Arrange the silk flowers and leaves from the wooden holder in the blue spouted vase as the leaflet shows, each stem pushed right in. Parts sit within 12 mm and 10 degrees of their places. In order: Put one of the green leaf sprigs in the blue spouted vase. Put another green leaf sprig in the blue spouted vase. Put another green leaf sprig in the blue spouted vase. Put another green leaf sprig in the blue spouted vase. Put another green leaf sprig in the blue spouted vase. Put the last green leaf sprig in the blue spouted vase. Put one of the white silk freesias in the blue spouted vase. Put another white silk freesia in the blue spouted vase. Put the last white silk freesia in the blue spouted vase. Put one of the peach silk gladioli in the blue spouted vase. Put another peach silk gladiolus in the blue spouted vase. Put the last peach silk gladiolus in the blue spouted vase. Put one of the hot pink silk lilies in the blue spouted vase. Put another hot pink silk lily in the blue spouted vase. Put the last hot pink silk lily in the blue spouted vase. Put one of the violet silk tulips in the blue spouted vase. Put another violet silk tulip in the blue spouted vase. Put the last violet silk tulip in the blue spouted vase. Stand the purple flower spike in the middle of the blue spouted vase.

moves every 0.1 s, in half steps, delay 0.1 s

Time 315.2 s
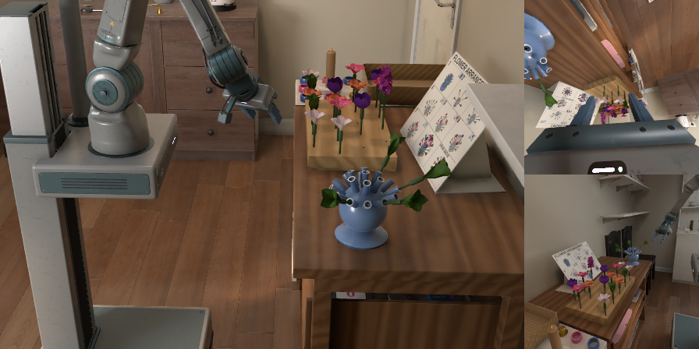C527 R506660640533576555413503549060e438552644

R543504595470480509500
R541506596470480509500
R539506600470480509500
R537508599472478510500
R535510600474476508500
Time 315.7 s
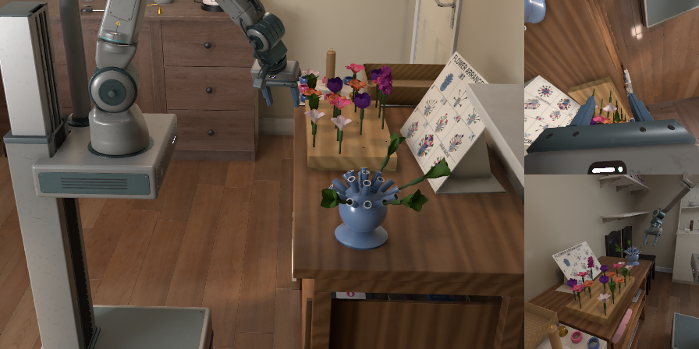C527 R517661665518591537405506531060e439552653

R532510601474476508500
R532510601475476507500
R532512601475476507500
R530514601475476507500
R532512601478474506500
